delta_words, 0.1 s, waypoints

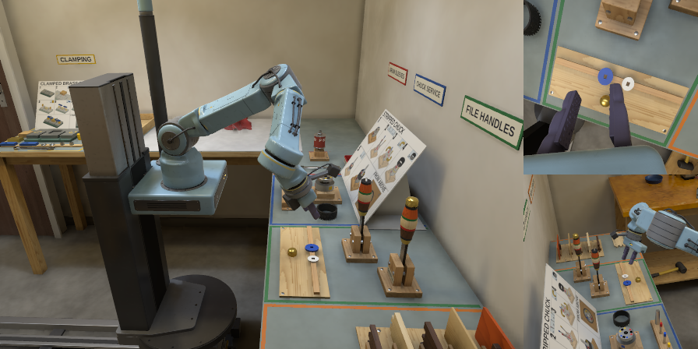R 121 453 773, 45 87 21, 43 0 -91, 35. Base. Camera 592, -1 41 91, 100 2 0

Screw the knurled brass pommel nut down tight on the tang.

R left 24 down 18 near 3 tipnear 3 ccw 4 tipleft 7
